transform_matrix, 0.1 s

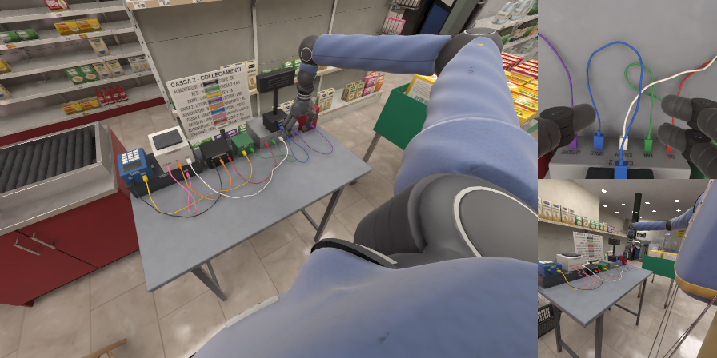R 691 -648 181, 4 0 -100, 10 100 1, 60, tips 0 -42 168, 15 41 169, -15 41 169. Base. Head -36 50. Camera 118 -56 785, 52 -38 -77, -59 -81 0
matrix: -0.994 0.097 0.041 0.691 0.098 0.995 0.004 -0.648 -0.040 0.008 -0.999 0.181; gripper: 0.060; thumb: 0.000 -0.042 0.168; index: 0.015 0.041 0.169; middle: -0.015 0.041 0.169
base: 0.000 0.000 0.000
head: -0.630 0.867

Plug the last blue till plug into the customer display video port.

matrix: -0.995 0.097 0.013 0.661 0.097 0.995 -0.002 -0.646 -0.014 0.000 -1.000 0.207; thumb: 0.000 -0.041 0.168
